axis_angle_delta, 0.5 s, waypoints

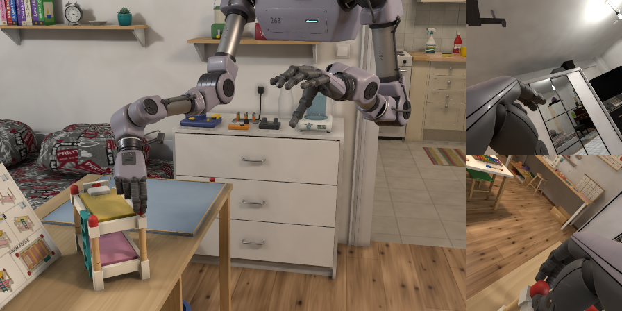R 603 -106 199, 1 4 -100, 65 76 4, 15, tips 14 31 124, 22 62 125, 5 60 125, -12 43 56, -28 40 51. L 476 232 478, 80 -27 -54, -56 -1 -83, 96, tips 15 12 123, 26 -105 124, 5 -106 125, -16 -106 122, -40 -102 103. Base. Camera 1386 816 679, -75 -60 -28, -62 78 0

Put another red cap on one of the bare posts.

right position: 0.0 0.0 -0.9; rotation: -0.07 -0.89 -0.44 0.1; gripper: 0.0; thumb: 0.1 1.6 -0.5; index: -0.1 -0.9 -0.3; middle: 0.0 -0.8 -0.4; ring: 0.0 -0.1 0.0; little: 0.0 -0.1 0.1
left position: 0.0 0.0 0.0; rotation: 0.59 0.80 -0.13 0.7
base: 0.0 0.0 0.0
